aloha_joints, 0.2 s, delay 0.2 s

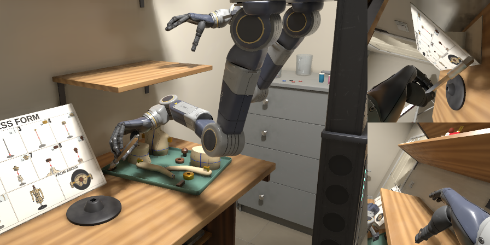R joints 3 37 12 117 57 -94 -19, 483 -97 465, 38 55 -74, 57 49 66, 96, tips 15 -12 123, 21 106 124, 4 106 125, -13 107 122, -28 104 102. L joints 4 18 -34 76 -60 -97 52, 488 279 140, -14 69 -71, -75 -54 -38, 5, tips 16 -34 124, 21 -55 126, 4 -54 126, -12 -53 122, -27 -51 109. Torso joints 699. Base. Camera -227 1043 560, 51 -81 -30, -85 -52 -3
[0.076, 0.321, -0.594, 1.318, -1.048, -1.697, 0.915, 0.06, 0.016, -0.034, 0.124, 0.021, -0.055, 0.126, 0.004, -0.054, 0.126, -0.012, -0.053, 0.122, -0.027, -0.051, 0.109, 0.061, 0.645, 0.216, 2.050, 0.991, -1.641, -0.338, 1.00, 0.015, -0.012, 0.123, 0.021, 0.106, 0.124, 0.004, 0.106, 0.125, -0.013, 0.107, 0.122, -0.028, 0.104, 0.102, 0.699, 0.000, 0.000, 0.000]

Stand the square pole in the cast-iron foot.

[0.167, 0.274, -0.634, 1.360, -1.178, -1.596, 0.636, 0.00, 0.015, -0.047, 0.120, 0.020, -0.046, 0.123, 0.004, -0.051, 0.124, -0.013, -0.051, 0.121, -0.028, -0.051, 0.109, 0.061, 0.645, 0.216, 2.051, 0.991, -1.641, -0.338, 1.00, 0.015, -0.012, 0.123, 0.021, 0.106, 0.124, 0.004, 0.106, 0.125, -0.013, 0.107, 0.122, -0.028, 0.104, 0.102, 0.699, 0.000, 0.000, 0.000]
